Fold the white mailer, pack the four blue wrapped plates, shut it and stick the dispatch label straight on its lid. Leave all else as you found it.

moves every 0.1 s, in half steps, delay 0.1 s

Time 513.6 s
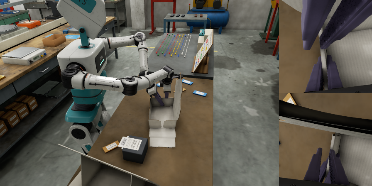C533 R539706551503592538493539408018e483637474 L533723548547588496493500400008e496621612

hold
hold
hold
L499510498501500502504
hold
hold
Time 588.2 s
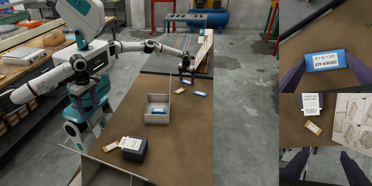C533 R435653439499600500453500412076e371609407 L592726630514598515576500435099e512636617

L481422490500502500500
L462418483500508500500
L442436473500514500500
L430456465500518500500
L419468459498520501500
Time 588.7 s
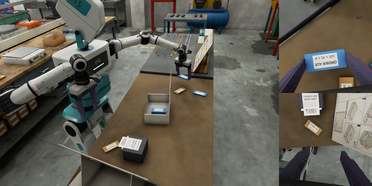C533 R435653439499600500453500412076e371609407 L580709624516598515569500428099e501623637

L415472457498520501500
L415472457498520501500
L415474457500518503500
L415474457500518503500
L415474457498520501500
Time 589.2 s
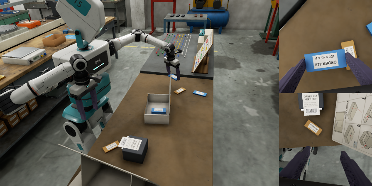C533 R435653439499600500453500412076e371609407 L557701612518598512554500416099e487624651

L415474457498520501500
L419476451498520501500
L424478442501520502500
L433484431501522502500
L445490421500524503500
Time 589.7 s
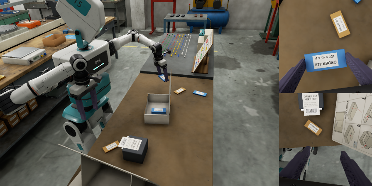C533 R435653439499600500453500412076e371609407 L535696597520598508536500407099e482626655

Re500502500 L460496410498522501500e545478466
L472502406498520501500
L483504404500520500500
L485510402498520501500
L487508403498520501500
